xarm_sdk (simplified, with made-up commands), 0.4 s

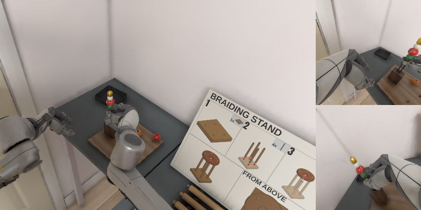R 676 51 129, 32 85 -42, 94 -32 7, 0, tips 17 43 134, 25 60 135, 7 58 135, -11 47 60. L 585 152 90, 46 -48 -75, -72 -70 0, 15, tips 15 -29 135, 17 -72 135, 7 -47 80, -11 -44 71. Base. Camera 128 -263 737, 72 20 -67, 35 -93 10
right.set_servo_cartesian([676.5, 50.6, 129.4, 170.8, -64.6, 79.5])
right.set_gripper_position(0)
right.move_thumb(17.3, 43.4, 134.3)
right.move_index(25.5, 59.5, 135.4)
right.move_middle(6.9, 58.4, 135.0)
right.move_ring(-10.8, 46.8, 60.3)
left.set_servo_cartesian([584.5, 151.8, 90.2, 179.9, -41.8, -45.7])
left.set_gripper_position(124)
left.move_thumb(14.9, -28.5, 134.5)
left.move_index(16.6, -72.5, 135.5)
left.move_middle(6.8, -47.2, 80.3)
left.move_ring(-11.0, -43.5, 71.4)
base.move(0.0, 0.0, 0.0)

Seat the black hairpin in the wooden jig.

right.set_servo_cartesian([676.5, 51.2, 101.9, 170.6, -64.8, 79.6])
right.move_thumb(15.4, 56.4, 129.3)
right.move_index(23.9, 51.6, 132.4)
right.move_middle(6.6, 54.4, 133.5)
right.move_ring(-10.8, 46.9, 60.3)
left.set_servo_cartesian([584.7, 151.8, 90.2, 179.9, -41.8, -45.7])
left.move_thumb(14.9, -28.6, 134.6)
left.move_index(16.4, -72.9, 135.5)
left.move_middle(6.7, -47.1, 81.1)
left.move_ring(-11.0, -43.5, 71.5)
base.move(0.1, -0.1, 0.0)
